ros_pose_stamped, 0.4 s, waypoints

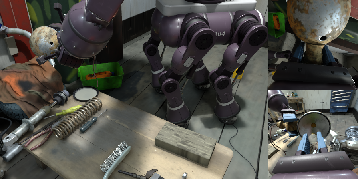R 688 112 321, 28 96 5, 95 -29 8, 24. L 633 195 337, 16 -98 -8, 13 -6 99, 49. Camera 519 1056 662, -13 -82 -55, -99 16 0
right_pose: {position: {x: 0.6878, y: 0.1117, z: 0.3207}, orientation: {x: -0.537, y: -0.434, z: -0.596, w: 0.410}}
right_gripper: {position: 0.0243}
left_pose: {position: {x: 0.6329, y: 0.1954, z: 0.3370}, orientation: {x: 0.727, y: 0.106, z: 0.014, w: 0.679}}
left_gripper: {position: 0.0493}

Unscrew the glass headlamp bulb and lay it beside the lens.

right_pose: {position: {x: 0.6878, y: 0.1114, z: 0.3208}, orientation: {x: -0.537, y: -0.434, z: -0.596, w: 0.410}}
right_gripper: {position: 0.0185}
left_pose: {position: {x: 0.6326, y: 0.1952, z: 0.3380}, orientation: {x: 0.726, y: 0.103, z: 0.017, w: 0.679}}
left_gripper: {position: 0.0395}
